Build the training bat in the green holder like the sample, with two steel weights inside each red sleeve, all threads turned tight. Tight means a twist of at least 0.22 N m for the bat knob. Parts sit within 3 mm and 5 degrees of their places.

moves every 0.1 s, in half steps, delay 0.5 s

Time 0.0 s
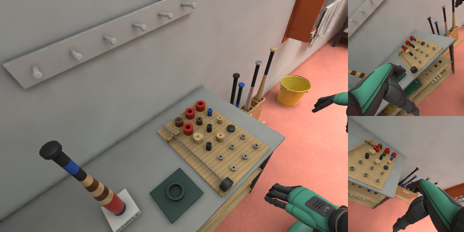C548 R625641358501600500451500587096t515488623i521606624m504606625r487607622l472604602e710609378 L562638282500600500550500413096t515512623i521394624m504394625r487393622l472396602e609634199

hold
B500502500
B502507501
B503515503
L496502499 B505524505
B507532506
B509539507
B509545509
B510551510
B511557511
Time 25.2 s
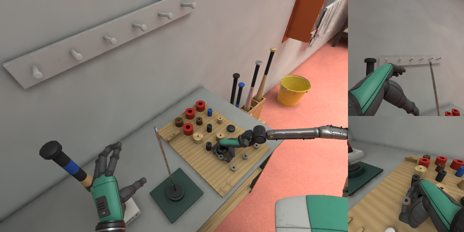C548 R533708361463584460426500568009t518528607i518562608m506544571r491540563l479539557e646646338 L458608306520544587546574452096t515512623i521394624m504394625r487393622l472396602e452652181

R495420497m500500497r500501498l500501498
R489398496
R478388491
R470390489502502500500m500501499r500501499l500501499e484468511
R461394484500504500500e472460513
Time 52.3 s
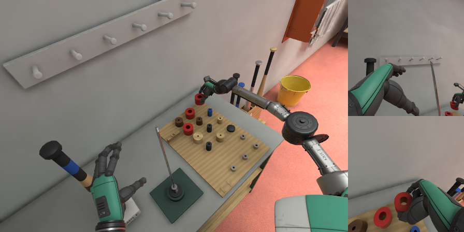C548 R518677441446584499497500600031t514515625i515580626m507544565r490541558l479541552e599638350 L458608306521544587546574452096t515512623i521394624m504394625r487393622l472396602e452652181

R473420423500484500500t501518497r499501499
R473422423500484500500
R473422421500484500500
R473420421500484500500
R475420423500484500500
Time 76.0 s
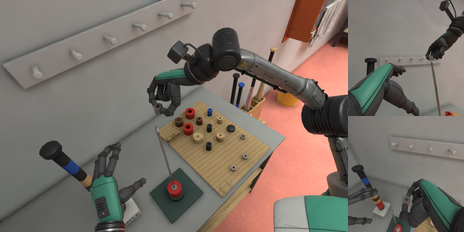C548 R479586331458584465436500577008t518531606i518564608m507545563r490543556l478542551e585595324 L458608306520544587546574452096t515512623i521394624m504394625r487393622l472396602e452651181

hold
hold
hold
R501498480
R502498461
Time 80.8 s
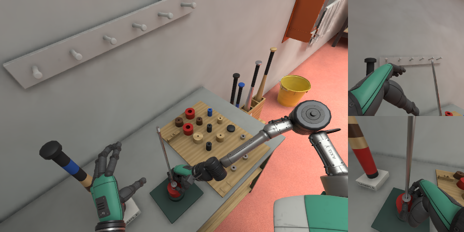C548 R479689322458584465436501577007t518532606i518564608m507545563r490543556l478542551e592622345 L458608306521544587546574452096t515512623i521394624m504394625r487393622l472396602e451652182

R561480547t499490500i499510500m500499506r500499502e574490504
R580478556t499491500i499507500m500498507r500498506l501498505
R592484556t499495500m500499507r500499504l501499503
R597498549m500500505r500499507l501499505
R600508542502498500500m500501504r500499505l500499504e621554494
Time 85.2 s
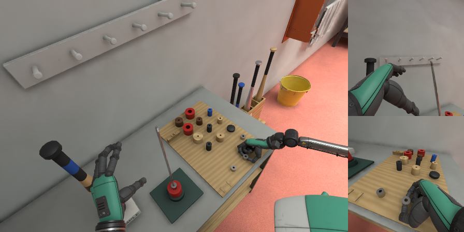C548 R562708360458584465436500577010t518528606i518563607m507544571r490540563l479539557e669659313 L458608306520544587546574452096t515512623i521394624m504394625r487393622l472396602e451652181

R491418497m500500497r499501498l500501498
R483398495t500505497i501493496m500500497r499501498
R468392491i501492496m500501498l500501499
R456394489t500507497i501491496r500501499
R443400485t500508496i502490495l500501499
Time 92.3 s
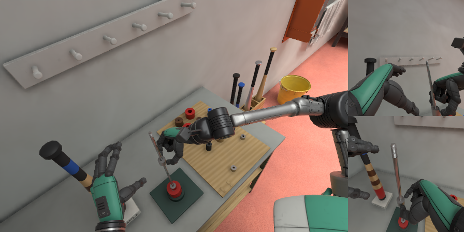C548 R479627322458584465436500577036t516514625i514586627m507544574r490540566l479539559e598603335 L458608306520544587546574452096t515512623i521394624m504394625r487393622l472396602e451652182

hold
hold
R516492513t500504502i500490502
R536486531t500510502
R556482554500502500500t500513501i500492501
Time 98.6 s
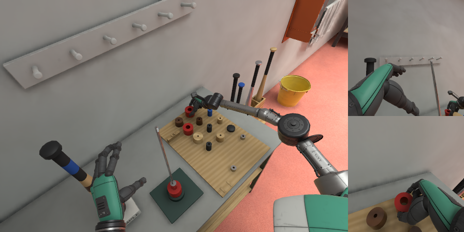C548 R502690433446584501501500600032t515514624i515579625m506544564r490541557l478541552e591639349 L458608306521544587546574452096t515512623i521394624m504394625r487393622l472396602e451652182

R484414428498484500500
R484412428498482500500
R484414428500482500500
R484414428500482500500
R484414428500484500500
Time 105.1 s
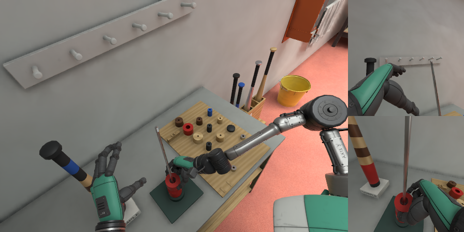C548 R479673323457584467436497577033t515514624i515579625m507545563r490542556l478542551e597614342 L458608306520544587546574452096t515512623i521394624m504394625r487393622l472396602e451652182

R500542500498500498500
R502538498
R498522498
hold
hold
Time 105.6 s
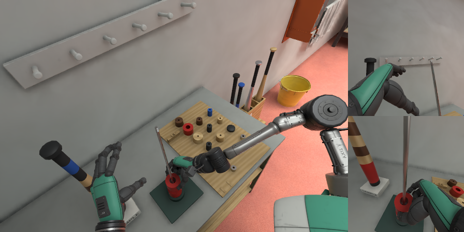C548 R480675323458584466436499577033t515514624i515579625m507545563r490542556l478542551e596615342 L458608306520544587546574452096t515512623i521394624m504394625r487393622l472396602e451652182

hold
Rr500501500
Rt499514499i501489499
Rt499501502i500501502m500499503r500500501l500500501
Rt499488502i500514501m500500506r500498503
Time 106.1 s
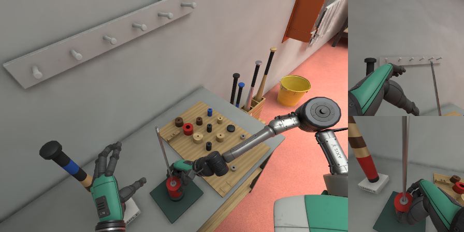C548 R479681323458584466436500577033t516514624i515579625m507545563r490542556l478542551e595617343 L459608306520544587546574452096t515512623i521394624m504394625r487393622l472396602e451652182

Rt499477499i500525498m500501507r500497506l501498505
Rt500477497m500500506r500499505l501497507
Rm500499505r500500503l500499503
Rm500499504r500500502l500500502
Rr500500502l500500502
Rt500499500r500500502l501499503
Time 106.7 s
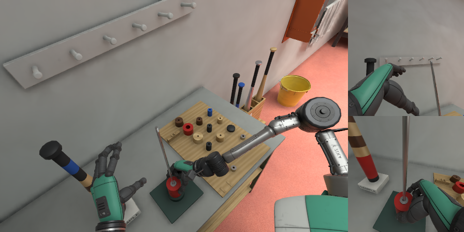C548 R479681323458584466436500577052t515502626i515594626m507545569r490541559l478541553e595618343 L458608306520544587546574452096t515512623i521394624m504394625r487393622l472396602e451652182

Rr500500502l501500501
Rr500500502l501500501
R505498503t500508501i500497501
R516492513t500511501i500491501
R533486527t500512501i500488502
R556478541500498500500t500510498i500488498e569494503
R573480549500496500500t500511492i500489491e589500501
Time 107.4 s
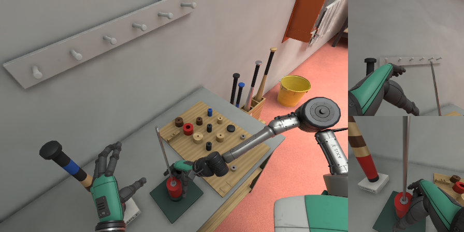C548 R479681323458584466436500577072t515488623i515605624m507544575r490541565l479539559e595617343 L458608306521544587546574452096t515512623i521394624m504394625r487393622l472396602e451652182

R587490546498492500500t500513483i500489485e604514501
R592508539498490500500t500509485i501490485e606546505
R594518531500486500500t500504492i501497493e612564502
R595532525500484498500t500503497i501497497e604568493
R595534521500482500500t500502500i500499500m500500499e603576483
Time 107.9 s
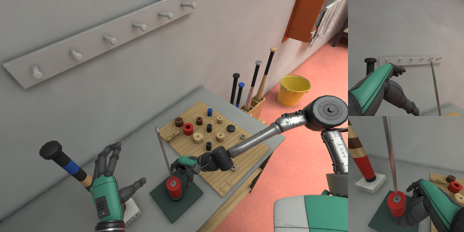C548 R488678330458584466436499577047t515504623i515589624m507544575r490541566l479539560e608617344 L458608306521544587546574452096t515512623i521394624m504394625r487393622l472396602e451652182

R594536519500482500500t500505499i500495498m500500497r500500498l500500498
R595536521502482500500t500501499i500501500m499500500r500499500l500500499
R593536521502482500500i500500499m500500501l500500501
R593534521500484500500r500500501l500500501
R588530520500486498500i500499500
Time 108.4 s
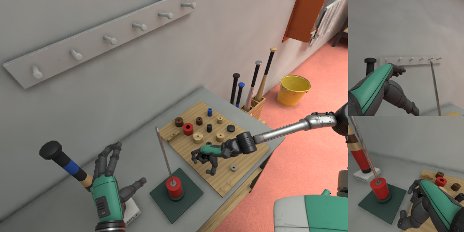C548 R512682338462584461428500570029t516516607i516577608m507544575r490541566l479539560e635632343 L458608306521544587546574452096t515512623i521394624m504394625r487393622l472396602e451652182

R574522516
R553514512
R529508505
R512504502
hold
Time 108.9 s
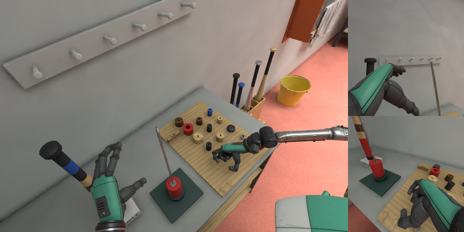C548 R536691343467583456419500559027t516518606i516576607m506544574r490540566l479539560e657648330 L458608306521544587546574452096t515512623i521394624m504394625r487393622l472396602e452652181

hold
hold
hold
hold
R496522503t501503500i501497500
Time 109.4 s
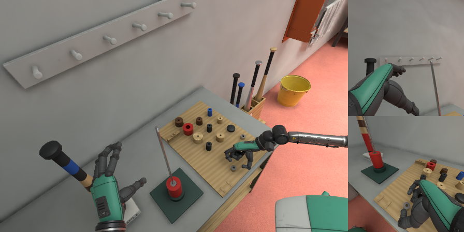C548 R546694345469584455418500557027t516518606i516575608m507544574r490540566l479539560e662651325 L458608306520544587546574452096t515512623i521394624m504394625r487393622l472396602e452652181

R495544505t501505500i501495500
R493554505i501495500
R493548505500500502500i500495500
R496536503i500495500
R500526500t500501500i500495500
R500514500t500503500i500495500
Rt501504500i501495500
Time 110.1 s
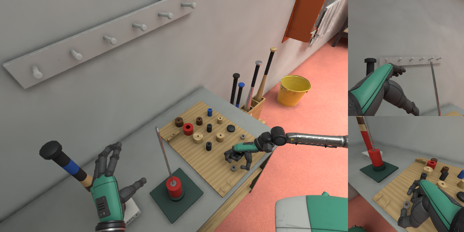C548 R546700346470584455418501557022t517521606i517572608m507544574r490540566l479539560e660651327 L458608306520544587546574452096t515512623i521394624m504394625r487393622l472396602e452652181

Rt501504500i501495500
Rt500504500i500497500
Rt499500500i500499500
Rt500502499i501496498m500500499r500500499l500500499
Rt501506497i502493496m500500497r500500497l501500497
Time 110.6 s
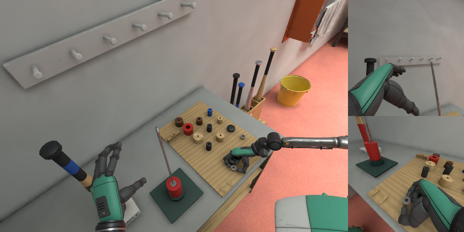C548 R545708346469584455417500556014t517525607i518564608m507544574r490540566l479539560e659650328 L458608306520544587546574452096t515512623i521394624m504394625r487393622l472396602e452652181

Rt501509496i502491495
Ri501491495m500500497r500500497l501501497
Rt500509496i501489495m500500497r500500497
R502496500m500500497l500500498
R502476500m500500497r500500497l500500498
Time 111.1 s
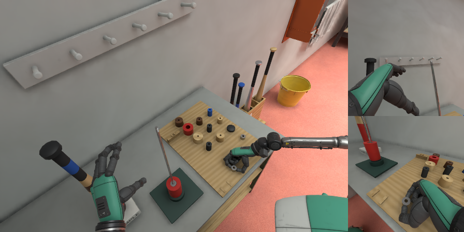C548 R545708346469584455418500557010t517528607i518561608m507544574r490540565l479539559e659650328 L458608306520544587546574452096t515512623i521394624m504394625r487393622l472396602e452652181

R498448500
R492418499m500500497r500501497l500501498
R486396498500502498500
R475388496500504498500m500500497l500501498
R463390496500504500500r500501499
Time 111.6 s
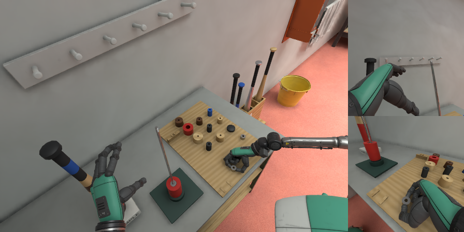C548 R545707346469584455418500557009t518529607i518562609m507544568r490540561l479540555e659650328 L458608306520544587546574452096t515512623i521394624m504394625r487393622l472396602e452652181

R453394496500506500500
R447396497500508500500m500501499r500501499l500501499
R442398495500508500500
R442398495500508500500
R442398493500508500500r499501499
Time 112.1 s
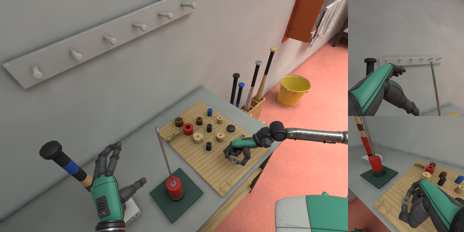C548 R541684346468584456419500558009t518529607i518562609m507544564r490541557l478541552e657647330 L458608306520544587546574452096t515512623i521394624m504394625r487393622l472396602e452652181

R442398493500508500500e439434520
R442396495500508500500
R442396495502510500500
R442396495500510502500
R442398495500508502500
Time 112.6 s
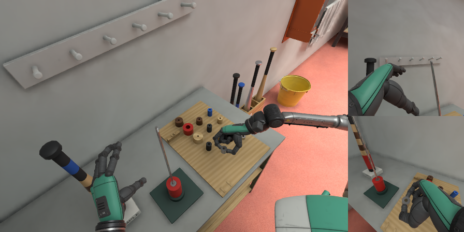C548 R527657345466584458423500563009t518529607i518562609m507545563r490542556l478542551e643635339 L458608306520544587546574452096t515512623i521394624m504394625r487393622l472396602e452652181

R442398495500508500500e430438491
R442398495500508500500e426436484
R442398495500510500500e425438478
R440396494500510502500e420444473
R440398490502508502500e415446465
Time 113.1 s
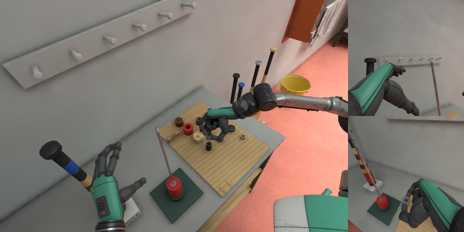C548 R512630344462584460428500569009t518529607i518562609m507545563r490543556l478542551e626619341 L458608306520544587546574452096t515512623i521394624m504394625r487393622l472396602e451652182

R437404484502508500500e410450456
R432412469500506500500e408454448
R431428453500506502500
R443452449500504502500
R458472456
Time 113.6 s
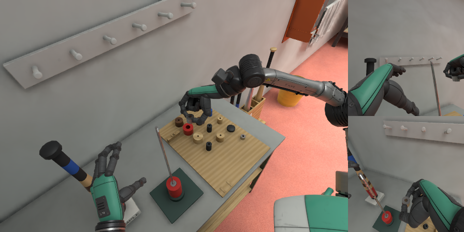C548 R497604342460584463433500574009t518529607i518562609m507545563r490543556l478542551e606603335 L458608306520544587546574452096t515512623i521394624m504394625r487393622l472396602e451652182

R478488475
R492494489
hold
Rt498508496i502488494
hold
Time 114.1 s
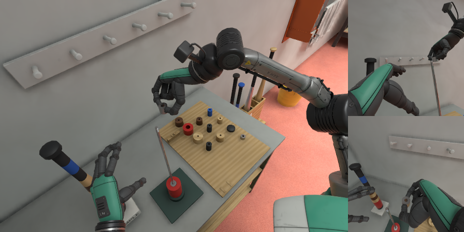C548 R481586332459584465436500577009t518529607i518562609m507545563r490543556l478542551e586595323 L458608306520544587546574452096t515512623i521394624m504394625r487393622l472396602e451652182

R500500500
hold
hold
hold
R501496482
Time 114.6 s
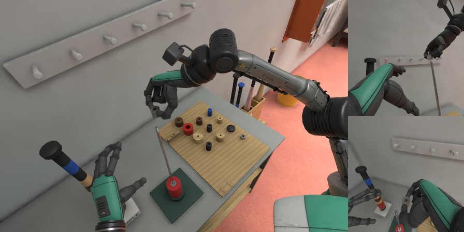C548 R479585330458584465436500577009t517529607i518562609m507545563r490543556l478542551e585594322 L458608306521544587546574452096t515512623i521394624m504394625r487393622l472396602e451652182

R500494464
R501494455
R500500462
R500504478
R500508490
R502510498
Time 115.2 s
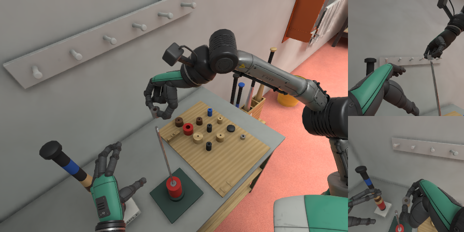C548 R478585328458584465436500577009t517529607i518562609m507545563r490543556l478542551e585593322 L458608306521544587546574452096t515512623i521394624m504394625r487393622l472396602e451652182

R502512500
R502514500
R500514500
R500510500
hold
